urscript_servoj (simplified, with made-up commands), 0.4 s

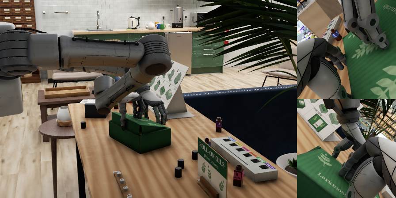R joints 83 35 -112 117 8 -74 122, 606 18 110, 32 7 -94, 93 18 33, 69, tips 7 -26 126, 25 58 135, 7 59 134, -12 57 129. L joints 65 34 -67 76 103 -46 -42, 703 21 60, 0 -14 -99, -15 98 -14, 64, tips 12 -11 134, 25 -92 136, 7 -91 135, -11 -92 132. Torso joints 722. Base. Camera -138 -1224 571, 53 81 -26, 83 -55 -1
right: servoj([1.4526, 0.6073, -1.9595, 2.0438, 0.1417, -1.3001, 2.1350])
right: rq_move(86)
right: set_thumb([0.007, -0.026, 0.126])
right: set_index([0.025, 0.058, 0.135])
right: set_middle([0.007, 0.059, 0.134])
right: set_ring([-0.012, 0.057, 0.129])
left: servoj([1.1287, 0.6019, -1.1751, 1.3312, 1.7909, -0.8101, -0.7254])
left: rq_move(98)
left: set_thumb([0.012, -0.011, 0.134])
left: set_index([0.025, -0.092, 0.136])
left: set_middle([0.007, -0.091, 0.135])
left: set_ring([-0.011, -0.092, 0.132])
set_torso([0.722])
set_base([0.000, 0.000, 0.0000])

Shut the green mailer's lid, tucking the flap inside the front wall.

right: servoj([1.4448, 0.6163, -1.9700, 2.0338, 0.1339, -1.2499, 2.1145])
right: rq_move(122)
right: set_thumb([0.007, -0.026, 0.127])
right: set_index([0.024, 0.054, 0.133])
right: set_middle([0.006, 0.046, 0.129])
left: servoj([1.1294, 0.6017, -1.1788, 1.3374, 1.7878, -0.8095, -0.7204])
left: rq_move(104)
left: set_thumb([0.012, -0.014, 0.135])
left: set_index([0.026, -0.092, 0.136])
left: set_middle([0.007, -0.090, 0.135])
set_base([0.000, 0.000, 0.0004])
